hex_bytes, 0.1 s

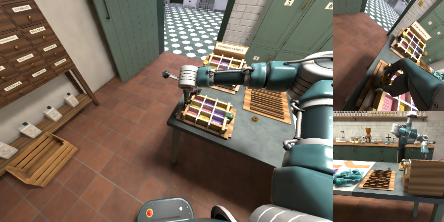R 113 463 462, 0 100 -1, 47 1 88, 21, tips 16 28 125, 24 64 127, 6 64 125, -10 43 56, -22 42 51. Base. Camera 556, 0 78 63, 100 0 0

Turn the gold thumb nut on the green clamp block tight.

8097FD8007F37FFA1EEF4800800800800800800800800800800800800800800800800800800
